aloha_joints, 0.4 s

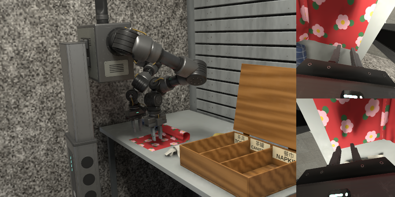R joints 66 8 -124 123 -72 -43 108, 262 -117 58, 6 1 -100, 99 15 6, 30. L joints 67 -5 -130 121 -72 -41 138, 231 81 57, 6 1 -100, -99 -15 -6, 30. Torso joints 888. Base. Camera -468 -1693 639, 39 90 -21, 91 -41 -6
[1.174, -0.092, -2.266, 2.118, -1.258, -0.712, 2.407, 0.27, 1.154, 0.134, -2.167, 2.141, -1.254, -0.756, 1.879, 0.27, 0.888, 0.000, 0.000, 0.000]

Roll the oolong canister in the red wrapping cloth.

[1.078, -0.114, -2.294, 2.083, -1.236, -0.743, 2.400, 0.27, 1.068, 0.127, -2.204, 2.123, -1.237, -0.782, 1.876, 0.27, 0.889, 0.000, 0.000, 0.000]
